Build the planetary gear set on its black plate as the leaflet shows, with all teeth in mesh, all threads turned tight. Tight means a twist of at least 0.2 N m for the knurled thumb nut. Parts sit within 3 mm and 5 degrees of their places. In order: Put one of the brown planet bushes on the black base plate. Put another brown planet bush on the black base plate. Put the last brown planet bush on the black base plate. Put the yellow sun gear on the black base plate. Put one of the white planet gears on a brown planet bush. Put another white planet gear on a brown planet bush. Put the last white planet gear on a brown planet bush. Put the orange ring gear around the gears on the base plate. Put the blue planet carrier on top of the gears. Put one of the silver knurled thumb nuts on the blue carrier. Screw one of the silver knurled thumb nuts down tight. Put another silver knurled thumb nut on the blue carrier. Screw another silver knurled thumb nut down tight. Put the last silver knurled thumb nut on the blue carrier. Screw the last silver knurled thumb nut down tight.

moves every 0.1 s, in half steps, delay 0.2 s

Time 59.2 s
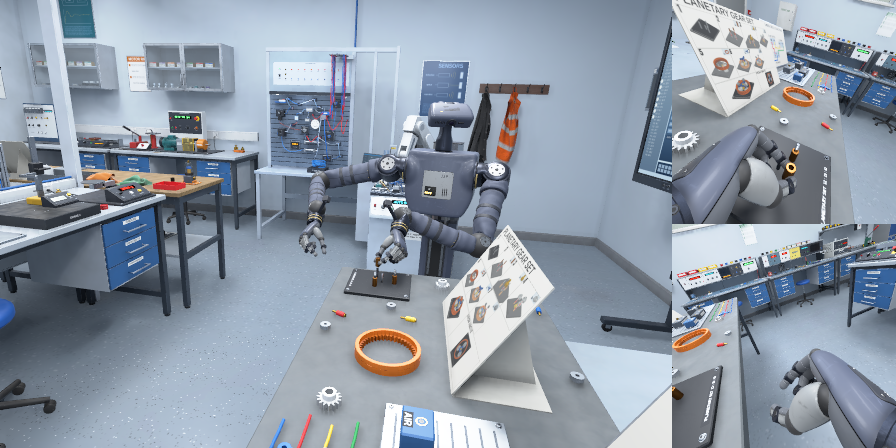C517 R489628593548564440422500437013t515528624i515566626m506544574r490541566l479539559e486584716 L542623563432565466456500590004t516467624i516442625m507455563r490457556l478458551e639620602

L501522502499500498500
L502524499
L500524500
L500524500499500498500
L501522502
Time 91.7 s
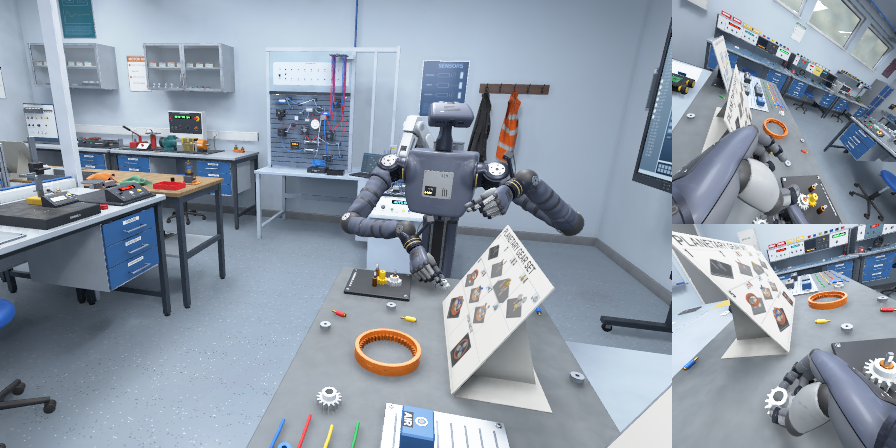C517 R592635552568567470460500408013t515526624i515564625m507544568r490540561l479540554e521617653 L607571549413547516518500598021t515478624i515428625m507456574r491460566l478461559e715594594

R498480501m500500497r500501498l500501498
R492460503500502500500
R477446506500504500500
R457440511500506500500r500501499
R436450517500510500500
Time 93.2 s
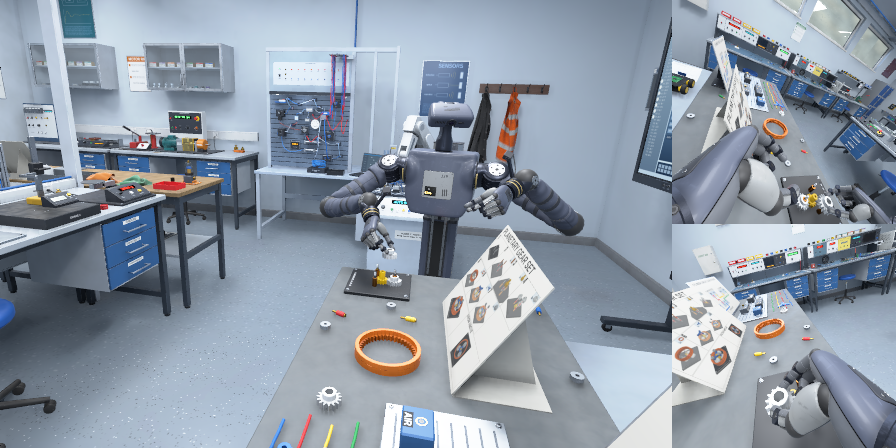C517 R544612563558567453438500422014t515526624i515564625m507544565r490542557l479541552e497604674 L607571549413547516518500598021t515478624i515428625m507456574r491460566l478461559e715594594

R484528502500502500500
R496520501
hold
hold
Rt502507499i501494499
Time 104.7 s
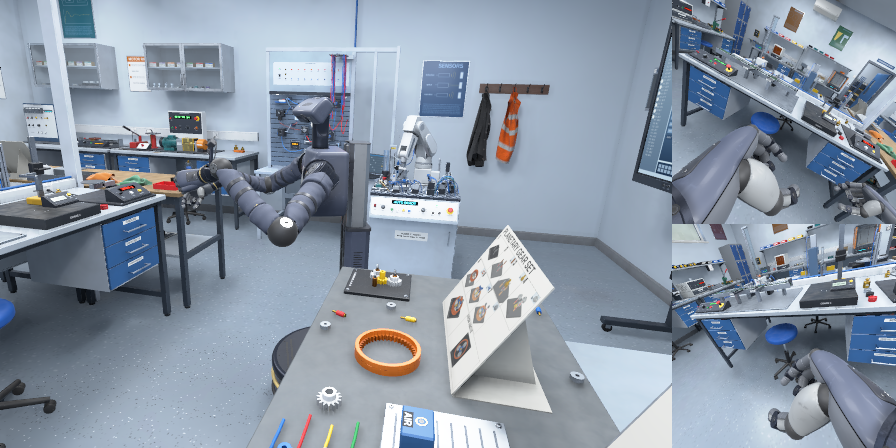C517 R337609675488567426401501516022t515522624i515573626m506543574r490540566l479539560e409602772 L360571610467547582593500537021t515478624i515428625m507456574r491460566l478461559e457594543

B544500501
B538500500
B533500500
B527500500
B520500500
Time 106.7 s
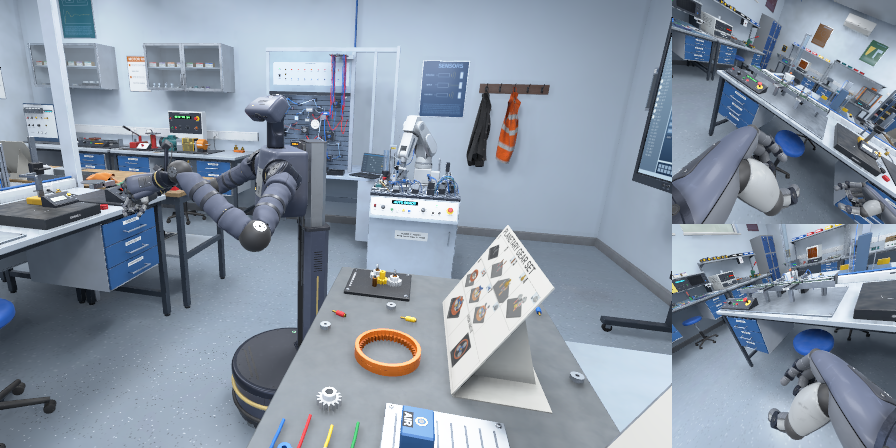C517 R299609630506567426400501492022t515522624i515573626m506543574r490540566l479539560e346602740 L338571572448547572581500559021t515478624i515428625m507456574r491460566l478461559e447594530

B524502561
B525502565
B526502567
B527502570
B528502573
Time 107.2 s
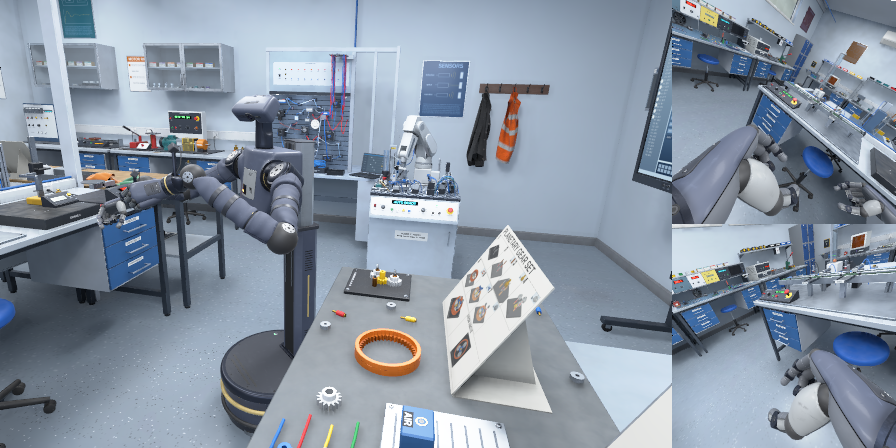C517 R301609587524567430405501468022t515522624i515573626m506543574r490540566l479539560e319602705 L353571540432547557564500577021t515478624i515428625m507456574r491460566l478461559e469594526

B529502575
B530503578
B531503580
B531503580
R502500499 B531503581
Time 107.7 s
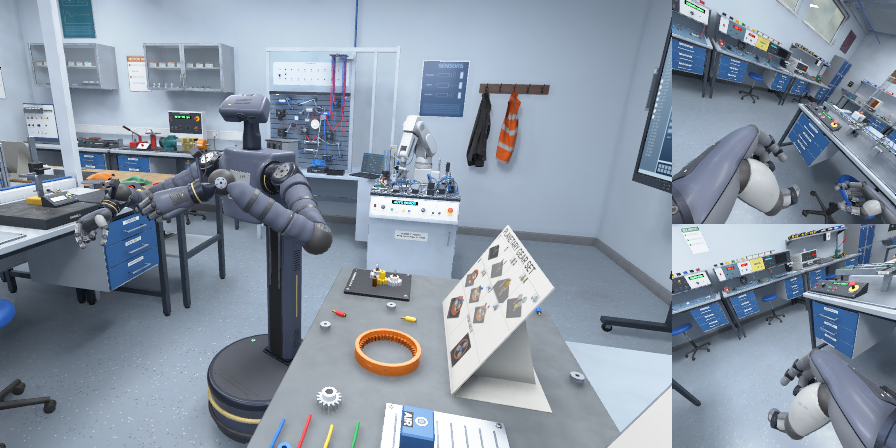C517 R317609537544567440419501441022t515522624i515573626m506543574r490540566l479539560e299602656 L380571508418547534539500592021t515478624i515428625m507456574r491460566l478461559e495594529

B532503582
B532503582
L502500499 B532503583
B531503583
B531503582
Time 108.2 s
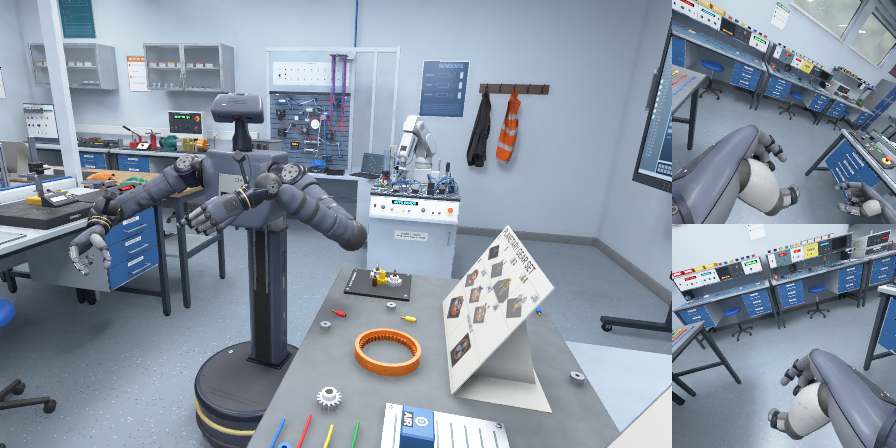C517 R349609492561567457442501418022t515522624i515573626m506543574r490540566l479539560e295603598 L419571484412547506507500600021t515478624i515428625m507456574r491460566l478461559e521594541

B531503581
B531503580
B530503578
B529503576
B528503573
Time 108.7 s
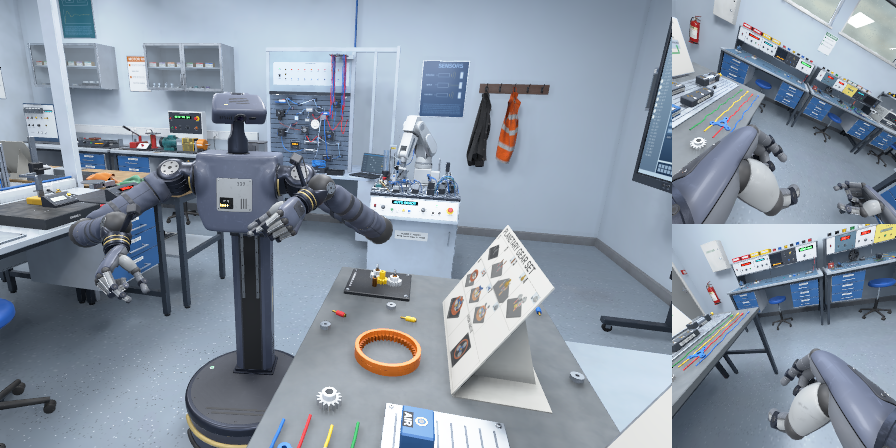C517 R394610459571567479471501404022t515522624i515573626m506543574r490540566l479539560e309603543 L463571474414547478475500597021t515478624i515428625m507456574r491460566l478461559e542594561

B528503570
B527503567
B525502564
B524502559
B523502557
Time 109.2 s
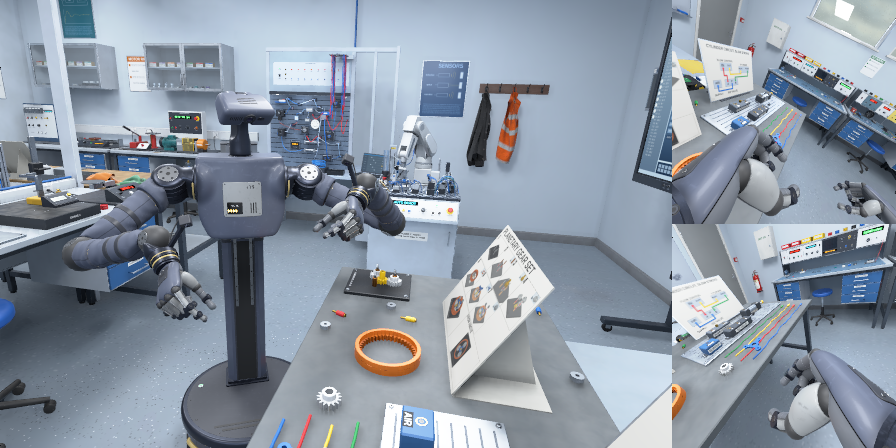C517 R441610444574567500499501400022t515522624i515573626m506543574r490540566l479539560e335603500 L503571477424547455449500586021t515478624i515428625m507456574r491460566l478461559e554594583

R498498501 L498498501 B521502553
B519502549
B518502545
L498500501 B516502540
B514502535
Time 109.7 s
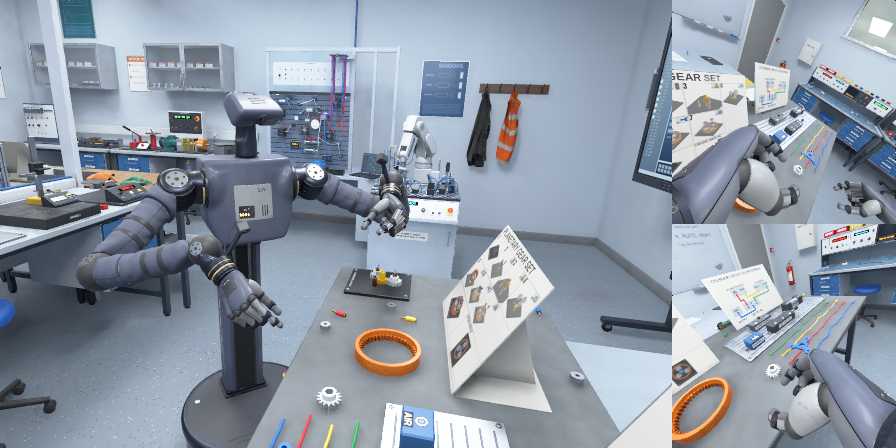C517 R478609441573567516520501402022t515522624i515573626m506543574r490540566l479539560e363602474 L531571487435547440432500573021t515478624i515428625m507456574r491460566l478461559e559594601

R498500501 B513501532
B511501528
B509501523
B507501519
R497498499 B505501514
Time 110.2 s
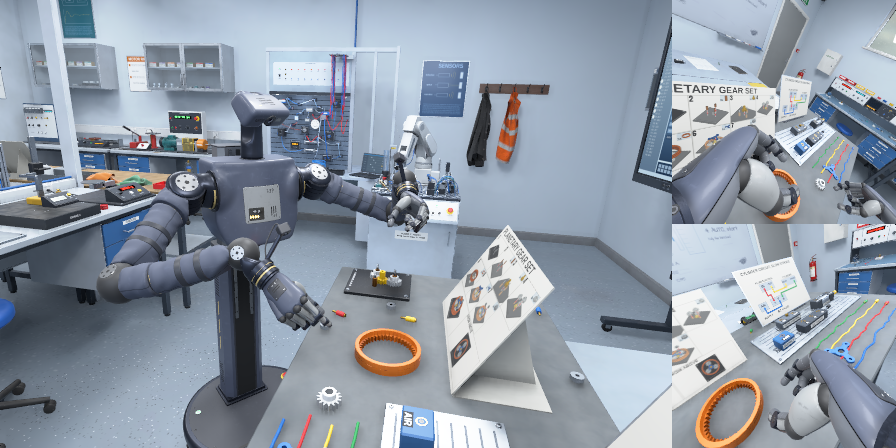C517 R500609443570567524532501405022t515522624i515573626m506543574r490540566l479539560e381602461 L546571495443547432423500564021t515478624i515428625m507456574r491460566l478461559e560594611

R496498499 L497498499 B503501510
hold
R498500501
L498500501
hold
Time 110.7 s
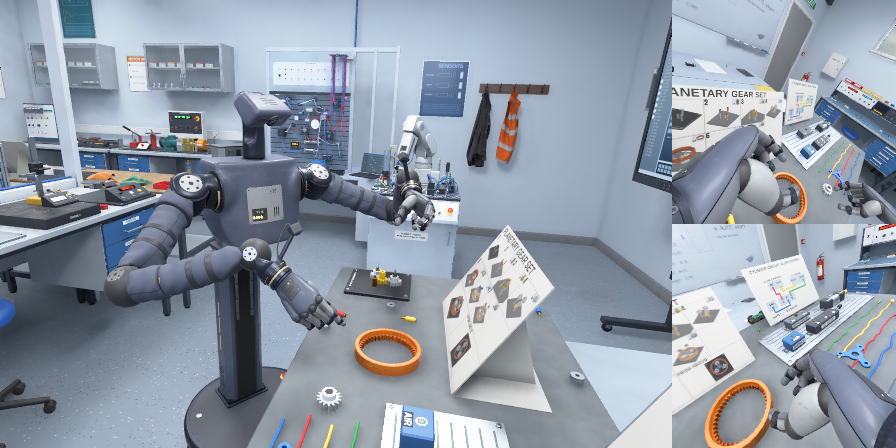C517 R504609444570567526535501406022t515522624i515573626m506543574r490540566l479539560e385602459 L549571496445547431422500562021t515478624i515428625m507456574r491460566l478461559e560594613

hold
hold
hold
hold
R491510482500502500500t500496500i500503499 B500500500
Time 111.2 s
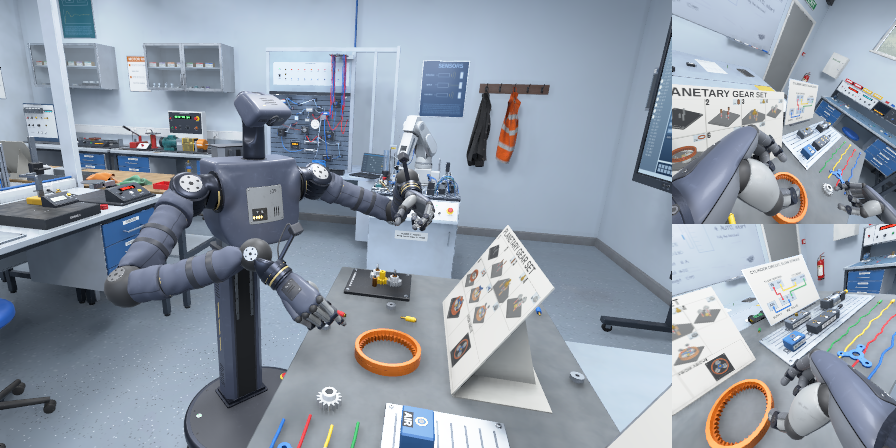C517 R504609444570567526535501406022t515522624i515573626m506543574r490540566l479539560e385602459 L549571497445547431421500562021t515478624i515428625m507456574r491460566l478461559e560594614

R482524462500506500500
R473536444500508500500
R468542431499510498500
R463548422499512498500
R462548420500512500500
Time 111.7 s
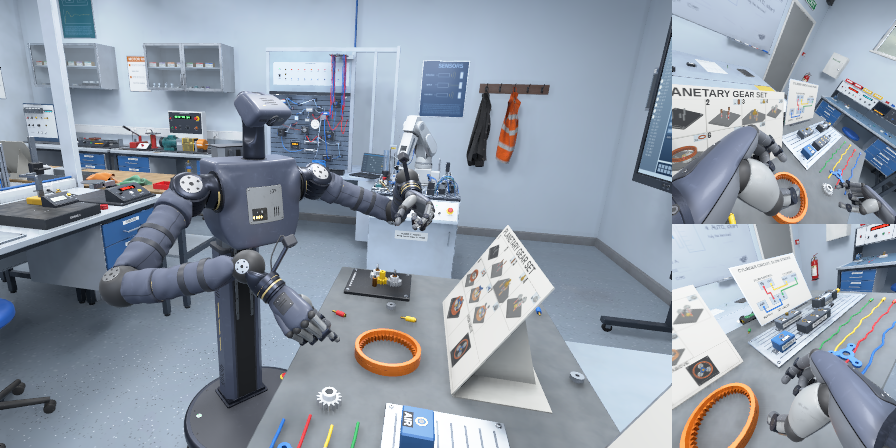C517 R499617432571566522530501404027t515518624i515576625m506543574r490540566l479539560e380603460 L549571497445547431421500562021t515478624i515428625m507456574r491460566l478461559e560594614

R466544429500510500500
R473536442500510500500e488498502
R480528456500508500500
R487518469498506501500
R492512484
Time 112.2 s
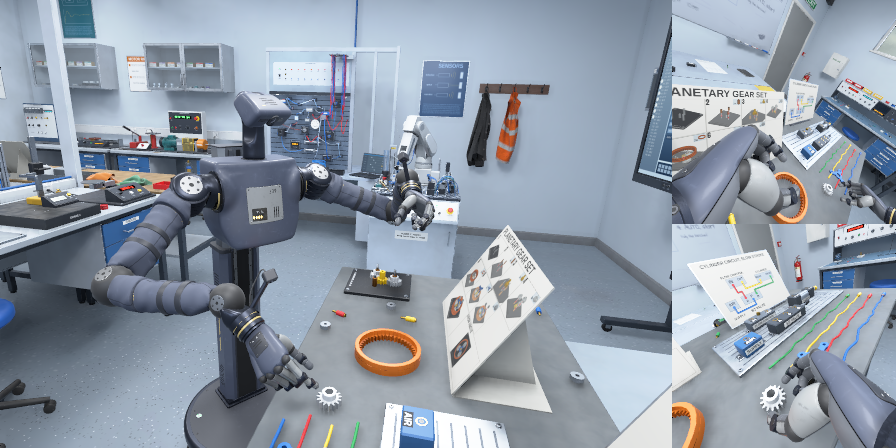C517 R491627414573566516521500402027t515518624i515576625m506543574r490540566l479539560e376603461 L549571497445547431421500562021t515478624i515428625m507456574r491460566l478461559e560594614

hold
hold
hold
hold
R510502503
R521506505501500497500
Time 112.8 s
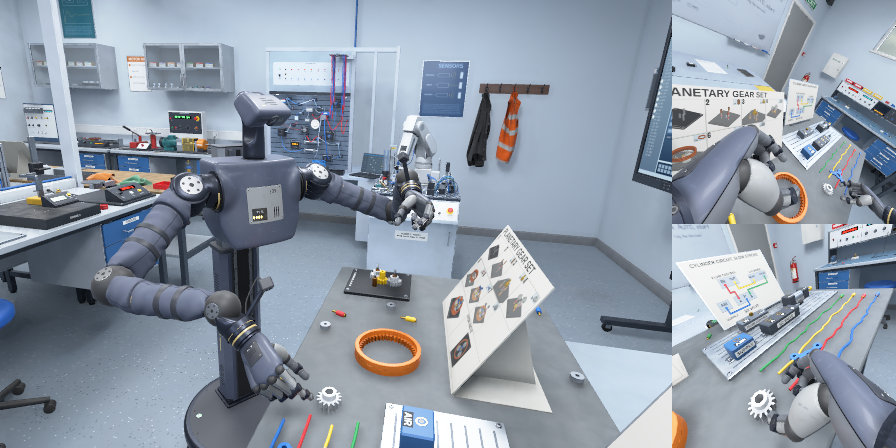C517 R490629412573567514519500402027t515518624i515576625m506543574r490540566l479539560e376604461 L549571497445547431421500562021t515478624i515428625m507456574r491460566l478461559e560594614

R528512507
R532516507
R530516506
R525514506
R518514504
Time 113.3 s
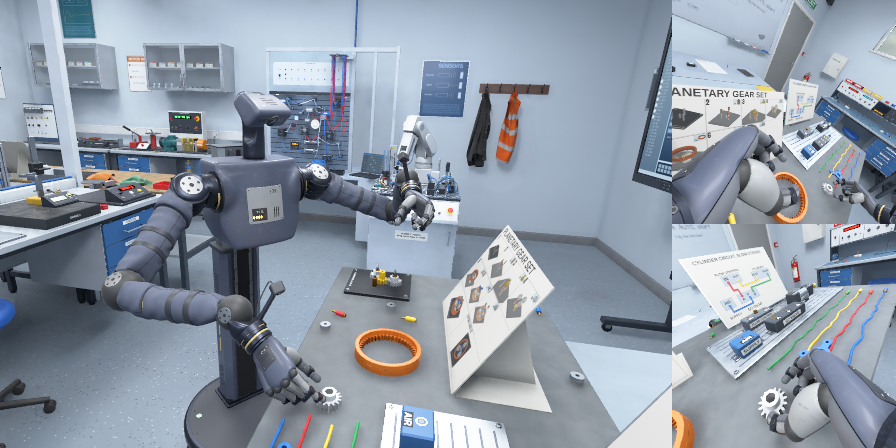C517 R497632414574566515519500402027t515518624i515576625m506543574r490540566l479539560e383607462 L550571497445547431421500562021t515478624i515428625m507456574r491460566l478461559e560594614

R512510504
R505506502
R502502499
hold
hold
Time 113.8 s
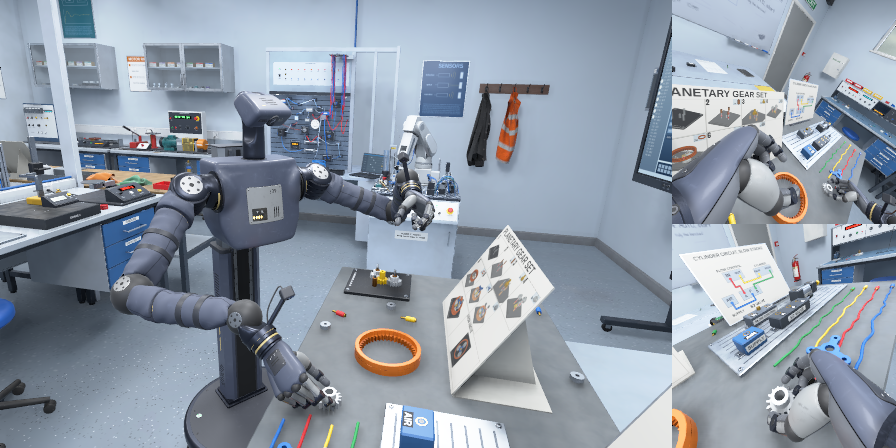C517 R500635414574566515519500402027t515518624i515576625m506543574r490540566l479539560e386609462 L549571497445547431421500562021t515478624i515428625m507456574r491460566l478461559e560594614

Rt500505500i500497500
Rt500506500i500496500
hold
Rt500504500i500497500
Rt500503500i500497500
Rt500503500
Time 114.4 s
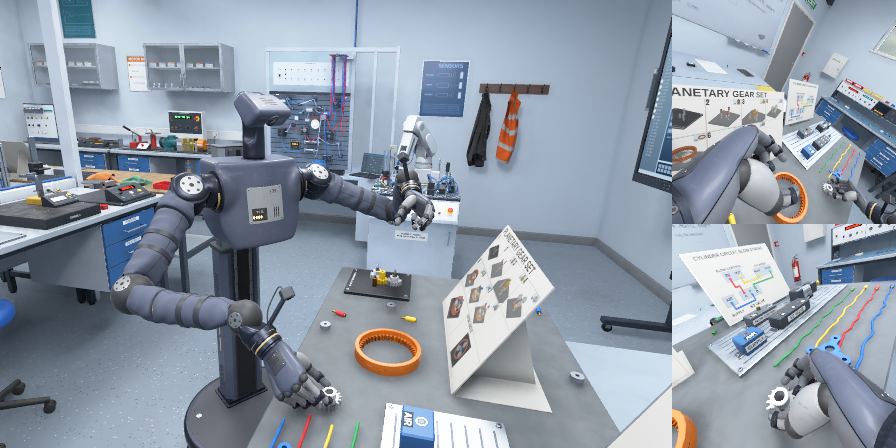C517 R500635414574566515519500402019t515524624i516572625m506543574r490540566l479539560e386609462 L549571497445547431421500562021t515478624i515428625m507456574r491460566l478461559e560594614

Rt500504500i500497500
Ri499497500
Rt500504500
Rt500504500i500497500
Rt500499500i500501500
Rt500505499i501495499m500500499r500500499l500500499
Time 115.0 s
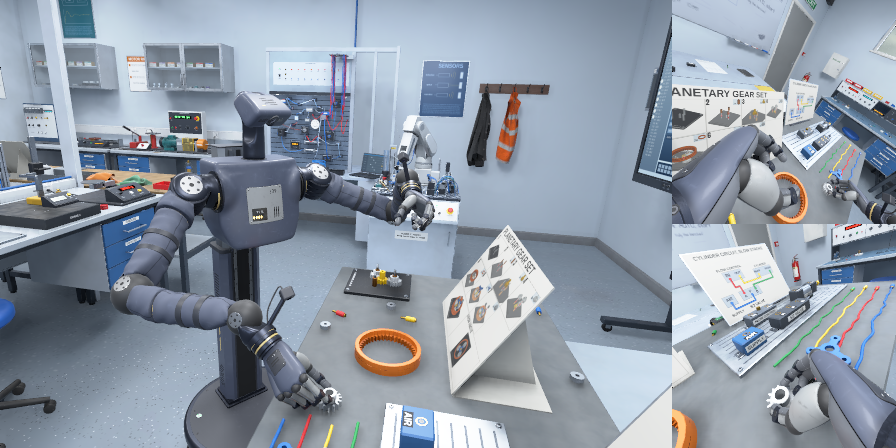C517 R500635414574566515519500402013t515529624i515569625m506543574r490540566l479539560e386609462 L549571497445547431421500562021t515478624i515428625m507456574r491460566l478461559e560594614

Rt500511497i501489497m500500497r500500497l500500497
Rt501515495i502485496
Rm500500497r500500497l501500497
Rm500500497r500500497l501501498
Ri501485496m500500497l501501498
Rm500500497r500500497l500500498
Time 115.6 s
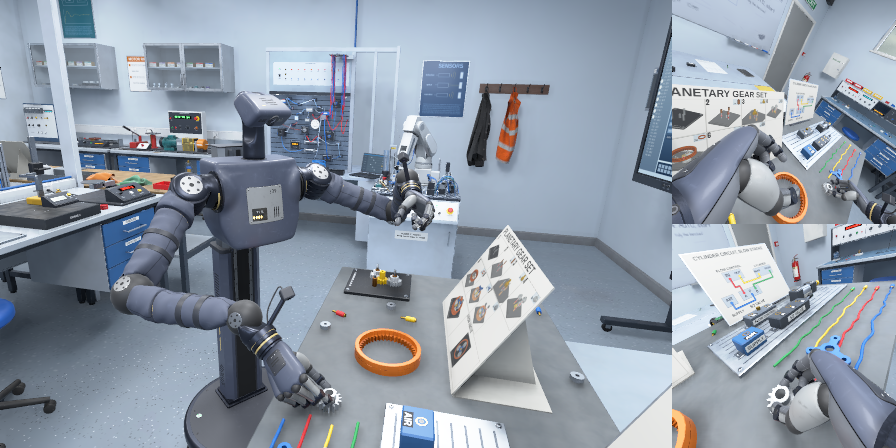C517 R500635414574566515519500402010t515531624i516568625m506543570r491540562l479540556e386609462 L549571497445547431421500562021t515478624i515428625m507456574r491460566l478461559e560594614

Rm500500497l500500498
R501496502m500500497r499500497l500500498
R501480508500498500500
R504460516500496500500m500501498r500501498l500501498
R510448539500490500500
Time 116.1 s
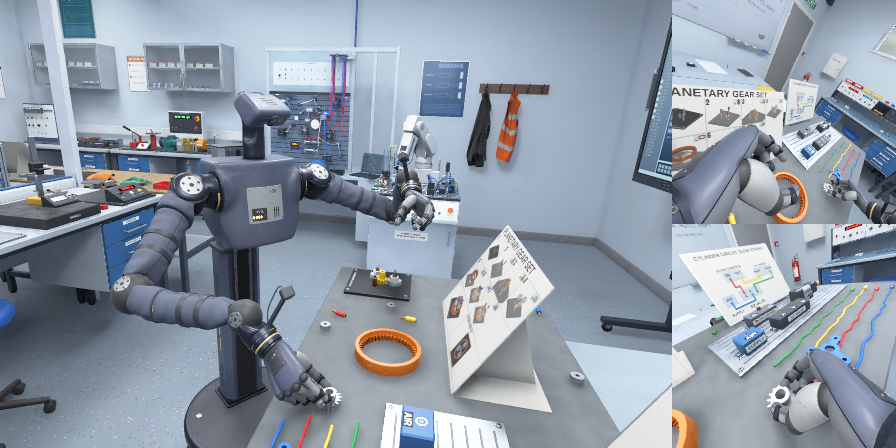C517 R500633415574566515520500402010t515530624i515567625m506543565r490540558l479540553e385608462 L549571497445547431421500562021t515478624i515428625m507456574r491460566l478461559e560594614

R519448563500484500500e496480489
R523460581500480500500m500501499r499501499l500501499
R525474591500476500500
R527484597500474500500
R527486599500474500500r500502499
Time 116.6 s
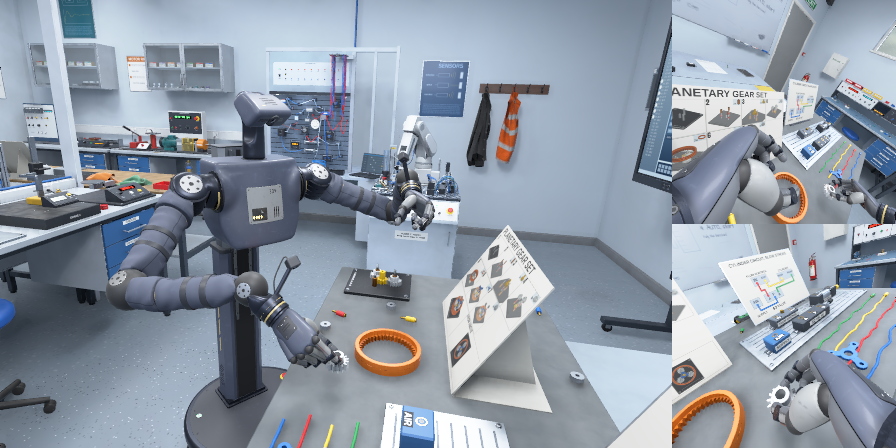C517 R505621433571566526535500406011t515530624i515567625m506545563r490542556l478542551e385605460 L549571497445547431421500562021t515478624i515428625m507456574r491460566l478461559e560594614

R527488599500476500500
R529488598500476500500e523502498
R529488598500474500500
R528486596502474499500
R527488599502476499500
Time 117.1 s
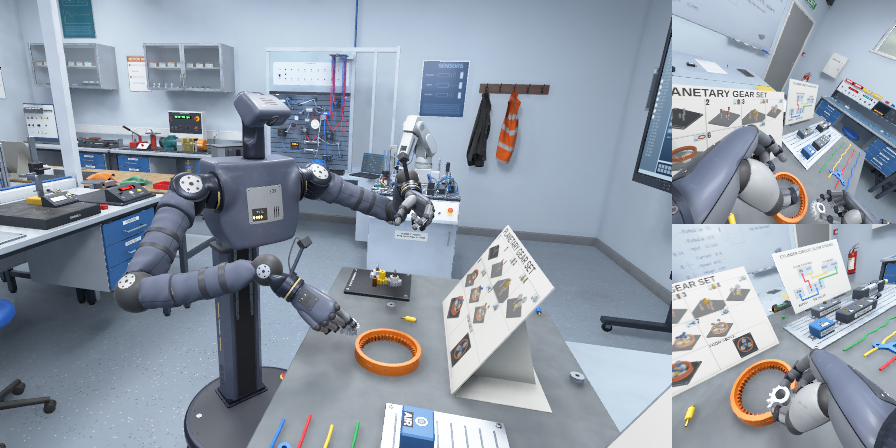C517 R513618461562566542556500417011t515530624i515567625m506545563r490543556l478542551e391607460 L549571497445547431421500562021t515478624i515428625m507456574r491460566l478461559e560594614

R527488599500476500500
R527488599500474500500
R529488598500474500500e550500503
R528488596500476500500e553500504
R528488596500476500500e557502509
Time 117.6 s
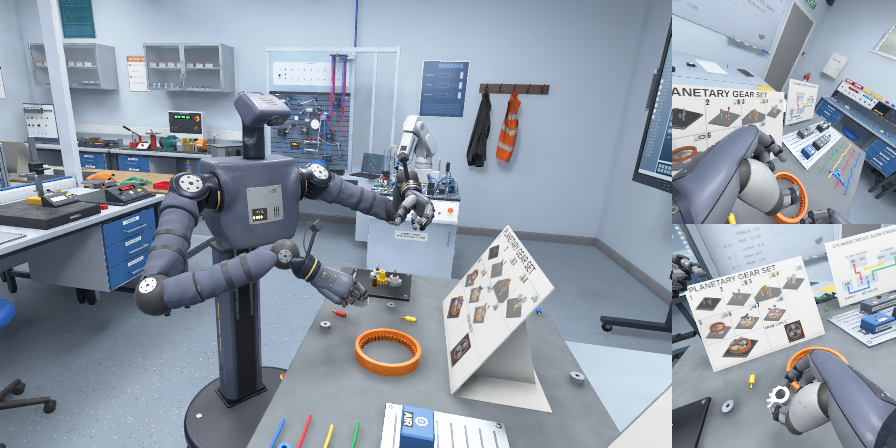C517 R520615489551566556574500433011t515530624i515567625m506545563r490543556l478542551e403609462 L549571497445547431421500562021t515478624i515428625m507456574r491460566l478461559e560594614

R527488599500476500500e560502512
R527488599500476500500e563500515
R527488599500476500500e564498519
R529488598500476500500e568496522
R529492598500476500500e567496527
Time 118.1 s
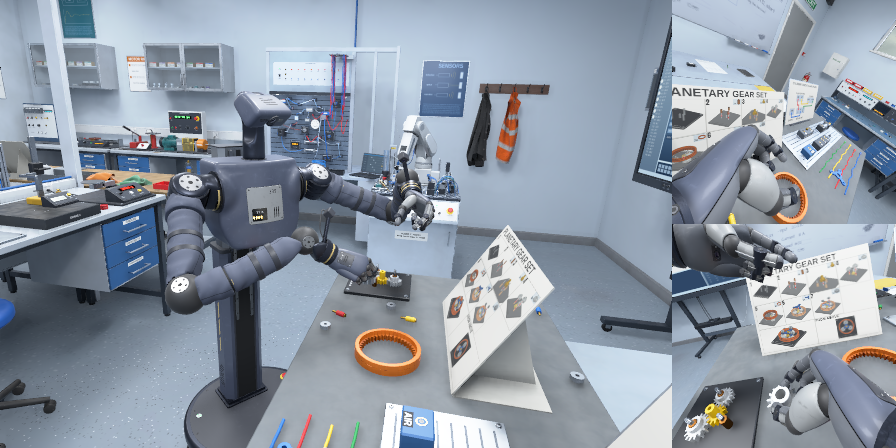C517 R528612517536566566587500452011t515530624i515567625m506545563r490543556l478542551e420609466 L549571497445547431421500562021t515478624i515428625m507456574r491460566l478461559e560594613

R528498596500476500500
R524504585499478498500
R518514568500484500500
R511522543502490499500
R506526521
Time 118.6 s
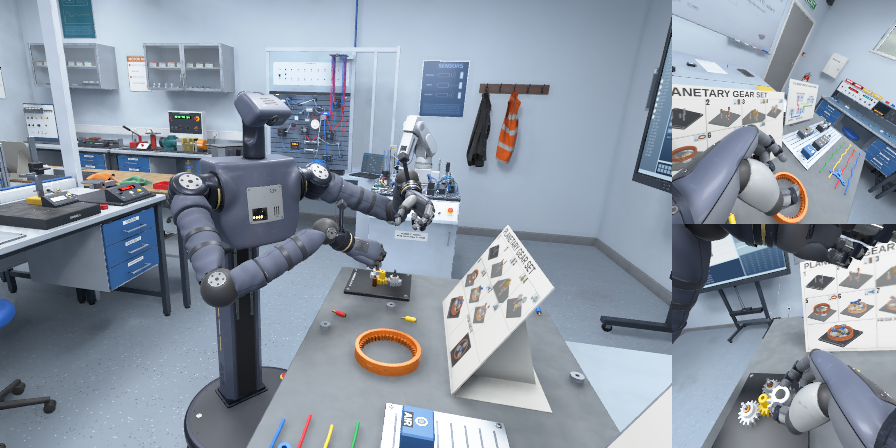C517 R534612542522566572596500471011t515530624i515567625m506545563r490543556l478542551e436609474 L550571497445547431421500562021t515478624i515428625m507456574r491460566l478461559e560594614

R501518508500498500500
hold
hold
hold
R501502497
R503506497499500498500
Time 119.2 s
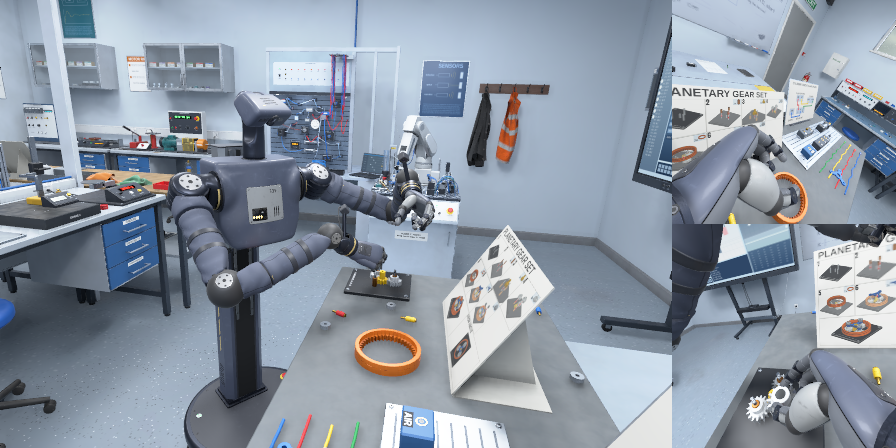C517 R535616545520566573596500473011t515530624i515567625m506545563r490543556l478542551e436610476 L550571497445547431421500562021t515478624i515428625m507456574r491460566l478461559e560594614

R502508499501498497500
R502508499
R501510497
R501510497
R500510500
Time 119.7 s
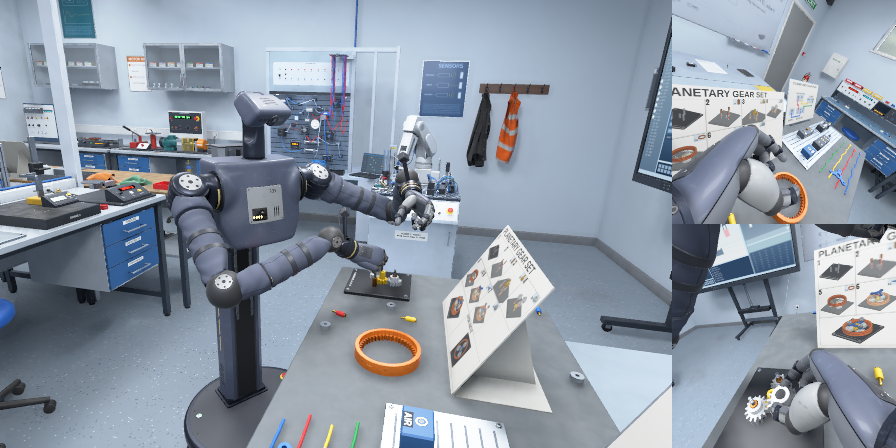C517 R536618544520565573597499474011t515530624i515567625m506545563r490543556l478542551e436611476 L550571497445547431421500562021t515478624i515428625m507456574r491460566l478461559e560594614

R500510500
R500510500
R500510500
R498510501
R498510501
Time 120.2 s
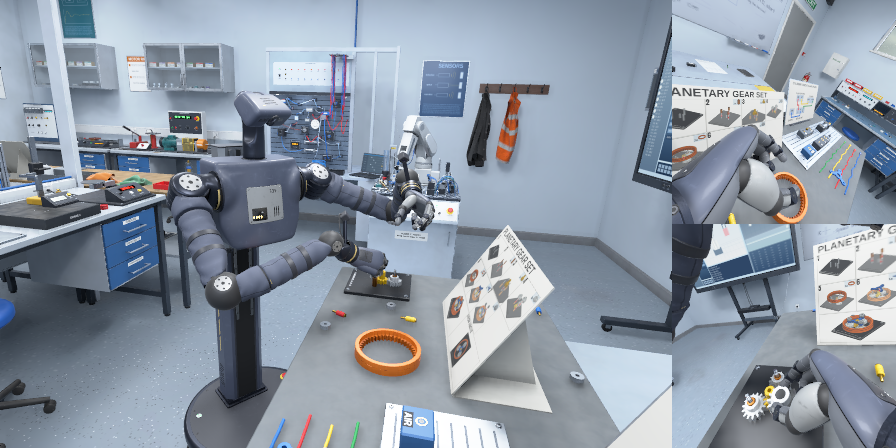C517 R536621544520565573597499474011t515530624i515567625m506545563r490543556l478542551e435613477 L550571497445547431421500562021t515478624i515428625m507456574r491460566l478461559e560594614

R500510500
R500512500
R500510500
R500510500
R500510500
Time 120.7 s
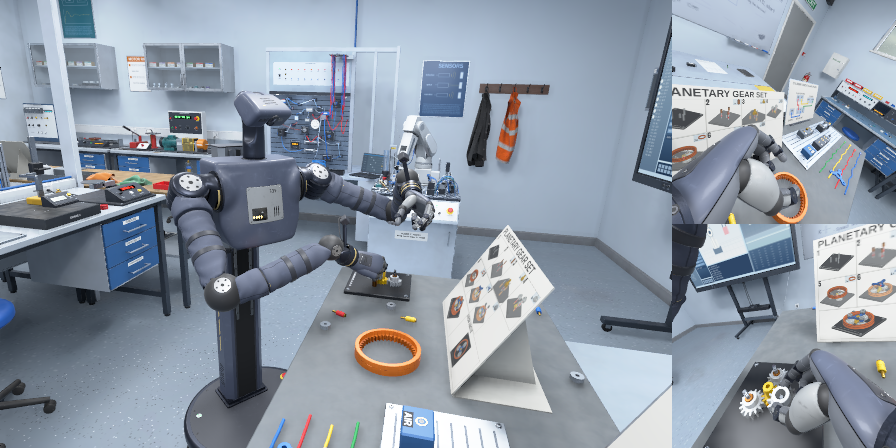C517 R536624544520565573597499474011t515530624i515567625m506545563r490543556l478542551e434614477 L550571497445547431421500562021t515478624i515428625m507456574r491460566l478461559e560594614

R499512498
R499510498t500513496i503486496
R500510500
R500510500
R498510501
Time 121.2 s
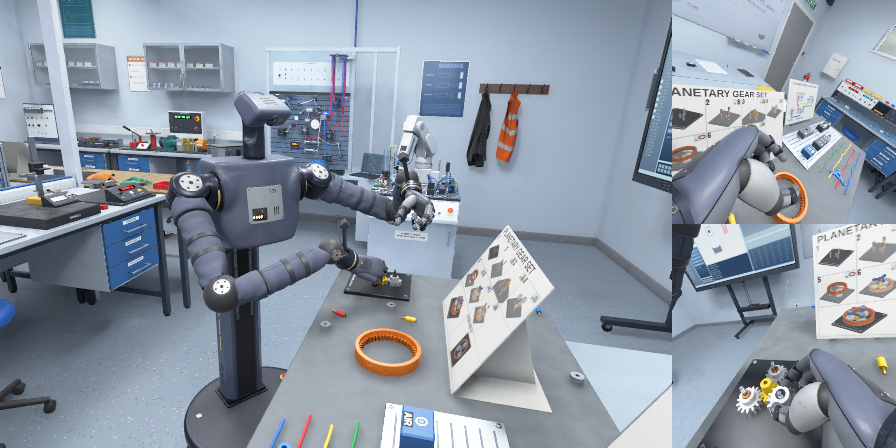C517 R536627544520565573597499474011t515530624i516567625m506545563r490543556l478542551e433615478 L550571497445547431421500562021t515478624i515428625m507456574r491460566l478461559e560594614

R498510501
R500510500
R500510500
R500510500
R500508500
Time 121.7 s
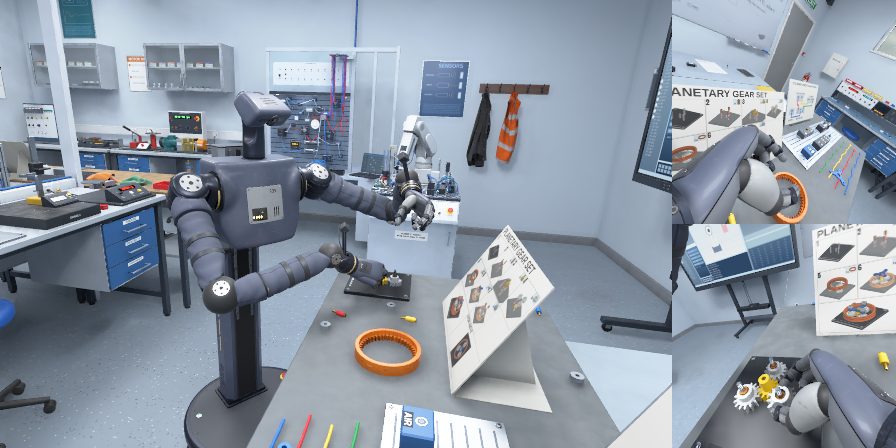C517 R536630544520565573597499474011t514530623i516567625m506545563r490543556l478542551e433616478 L550571497445547431421500562021t515478624i515428625m507456574r491460566l478461559e560594614

R500506500t502513496i501486496
R500504500
hold
hold
hold
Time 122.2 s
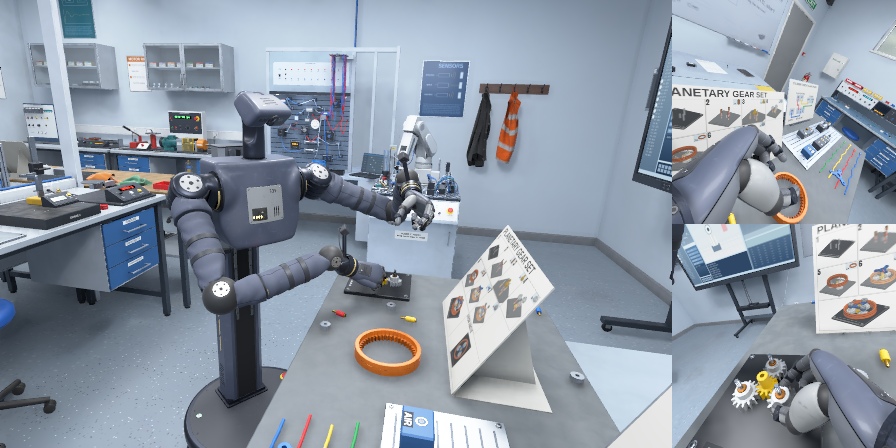C517 R536632544520565573597499474011t515530624i515567625m506545563r490543556l478542551e432617479 L550571497445547431421500562021t515478624i515428625m507456574r491460566l478461559e560594614

Rt501507499i501493499
Rt499500500i500499500
Rt500499500i500501500
Rt500497500i500503500
Ri500503500
Rt500498500
Rt500496500i500501500m500499504r500498504l500499503
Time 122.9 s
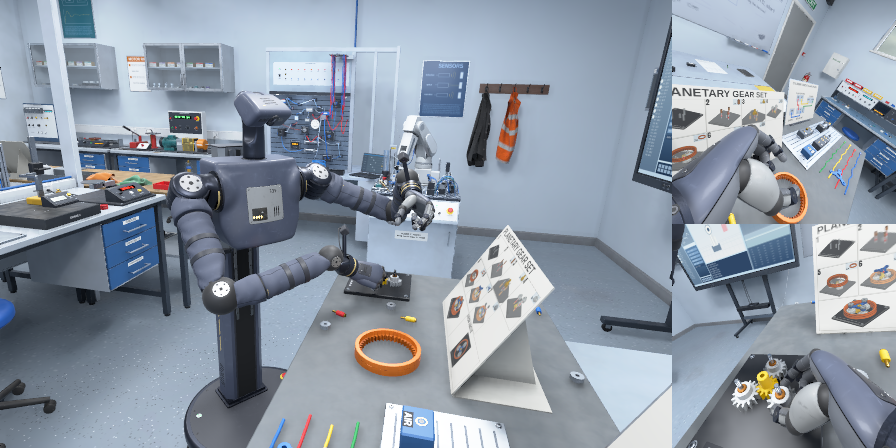C517 R536632544520565573597499474015t514527624i515570625m506545563r490543556l478542551e432617479 L550571497445547431421500562021t515478624i515428625m507456574r491460566l478461559e560594614

Rt501496500m500500506
Rt501496500m500500506r500498507l501498506
Rm500500506r500500504l500499504
Rm500500502r500500504l500500503
Rm500500502l500500502
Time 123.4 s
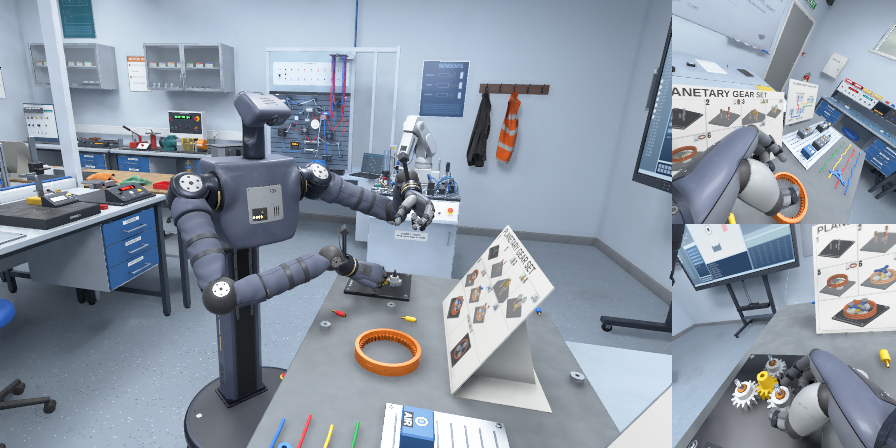C517 R536632544520565573597499474021t515522624i515571625m506544570r490541562l478540556e432617479 L550571497445547431421500562021t515478624i515428625m507456574r491460566l478461559e560594614

Rm500499503r500500502
R499490496499498498500t500504500i500496500r500499502l501499502e502488489 L499502498501504497500t500496500i500504500
R495470493497498499500 L500508494504508494500
R491454476494496500500i500496500 L500514487507514491500t500496500i500504500
R482450451487490500500t500503500i500497500 L500520483510520486500t500501500i501500500
R474460429480486499500i500496500 L501524480511526483500t500496499i501504499m500500499r500500499
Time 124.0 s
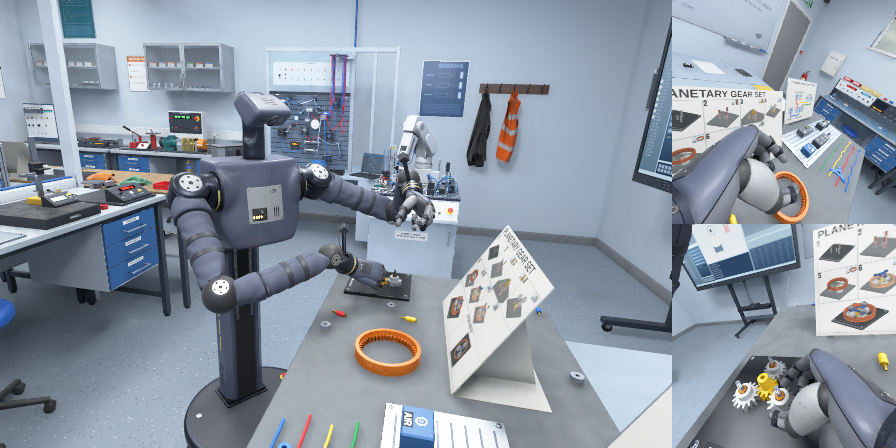C517 R535627543520566572597498475016t515525624i515568625m506543574r490540566l479539559e433613475 L549573496444550434424501565016t515475624i515431625m507456574r491460566l478461559e560593611

R469478414476484498500t500501500i500499500 L501526478510528481500t500498500i500502500m499500500r499500500
R468492405473484497500t500503500i500496499 L501528478510526479500t500497500i500503500
R468500405473482497500t501509498i501491497m500500497r500500498l500501498 L499526479508526480500t500492498i500507498m500500498r500500498l501499498
R468502407473480495500t500501500i500499500m500501500r500501500l500500501 L499526479507528478500t500499500i500501500m500500501r500500501l501500500
R472502406472480493500t499497501i499504501m500500501r500500501l500500501 L501528478507526478500t500495499i500505499m500500499r500500499l501500500
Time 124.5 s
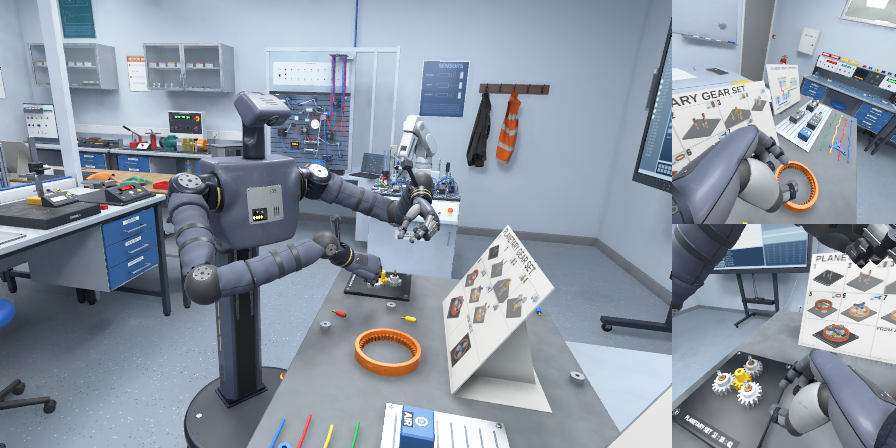C517 R527621520513580559599492490010t515529624i516564625m506543574r490540566l479539559e424600462 L550580491440565454443505582012t515472624i516434625m506456574r490460566l478461559e561593602

R475502407471480491500m500500502 L499528479505526479500t500502501i500497501m500500502r500500501l500500501
R477500408471480491500 L497528480503528478500t500496499i500504499m500500499r500500499l500499499
R481500411472480489500 L499526479500526477500t500504501i499496501m500500501r500500501l500500501
R486500414472480487500 L499528481501526478500m500500501
R488500415474480486500 L499528481501526478500
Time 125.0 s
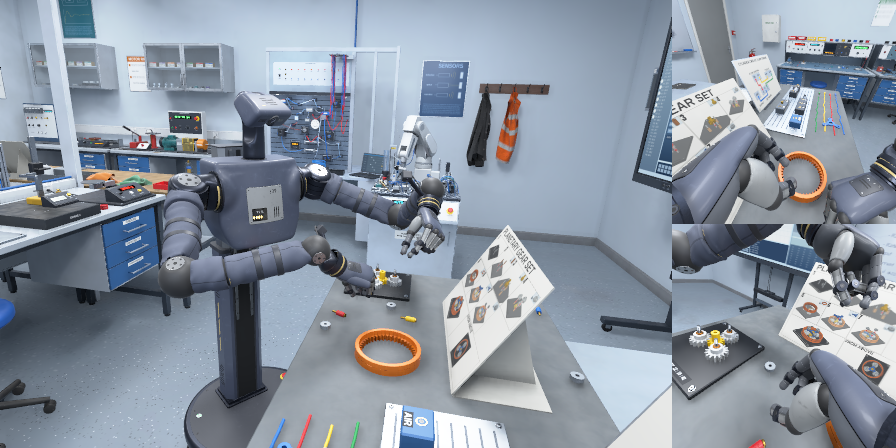C517 R520621494510592538598484512012t515528625i515565625m506543574r490540566l479539560e414594456 L550589486445579473468510594005t515467623i516438624m506457573r490460565l479461558e561592591

R492498414474480486500 L498528482498528477500
R495500415475480484500 L498526482496528478500
R499500415477480483500 L498528482494526479500
R501504415477480483500 L497530480494526479500
R505506415476480481500 L498528482492526479500
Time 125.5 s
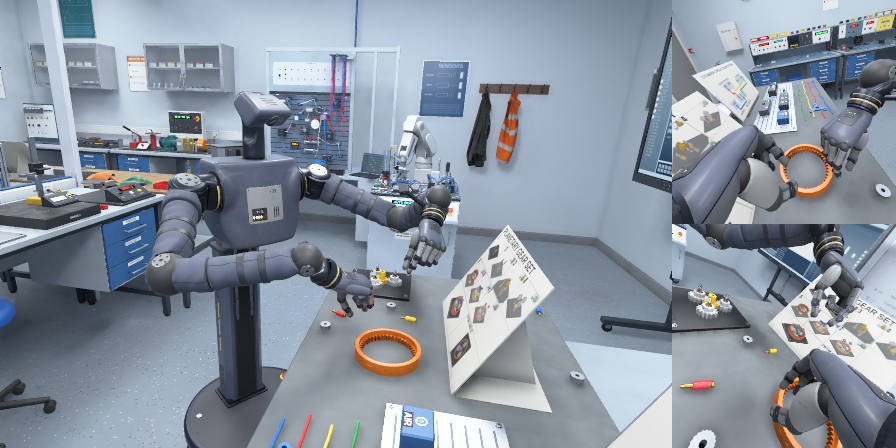C517 R518622469519597517591476535012t515527625i515566625m506543574r490540566l479539560e410593455 L550597481458589485497516599011t515472624i515434625m506456574r490460566l479461560e559593583

R507508421478482480500e511500502 L498528482491526480500
R506510434483484483500 L498530484491526480500
R505514449486488486500 L498528484489528481500
R502520465490492491500 L498528484489528481500
R501518480494494496500 L498530484487526481500
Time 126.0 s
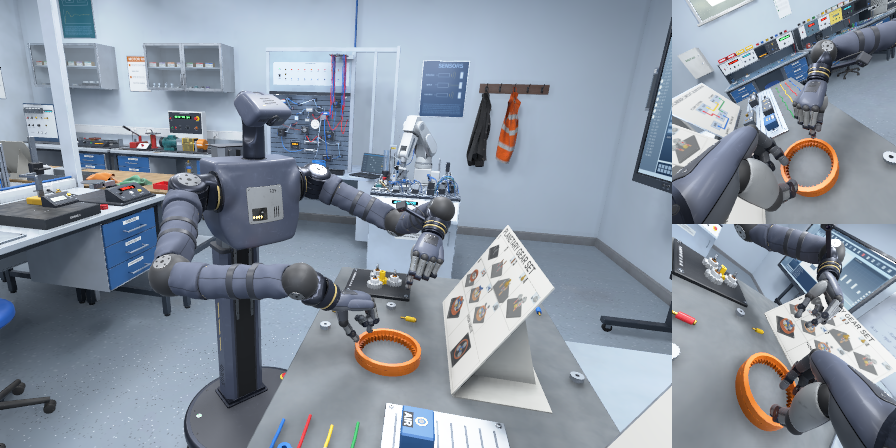C517 R520623447534594504578470554012t515527625i515566625m506543574r490540566l479539560e413594456 L550605476472595486526521594011t515472624i515434625m506456574r490460566l479461560e556594576

L498530484485526482500
L498530484486528484500
L499528485484528485500
L499530485482526485500
L499534485483526487500
